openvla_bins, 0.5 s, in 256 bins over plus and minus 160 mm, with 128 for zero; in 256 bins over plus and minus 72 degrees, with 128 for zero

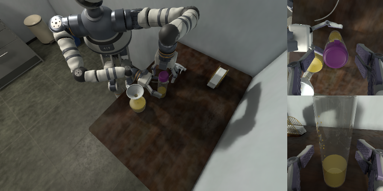R 112 -40 757, 87 47 -11, -48 79 -38, 90. L 100 -99 652, 6 47 88, 93 29 -22, 88. Camera 737, -6 -46 -89

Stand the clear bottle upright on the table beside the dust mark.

80 102 136 128 128 127 190 128 128 128 124 89 55 186
